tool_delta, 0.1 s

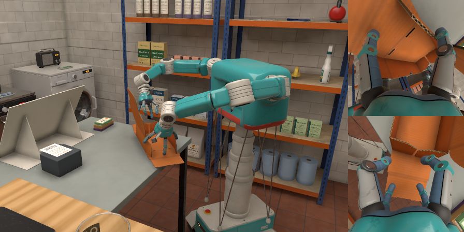R -131 545 1526, 23 80 -55, -94 34 11, 79, tips 0 -46 123, 47 0 123, 0 46 123, -46 0 123. L -52 560 1234, -18 82 54, -95 0 -32, 126, tips 0 75 122, 71 0 124, 0 -77 121, -69 0 125. Base. Camera 1424, 1 34 94, 100 -2 0

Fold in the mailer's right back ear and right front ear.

R477509490503506514501t500499500i500500501m500500500r499500500 L499499499500500500497t500498501i501500499m500504502r499500499 B500500500
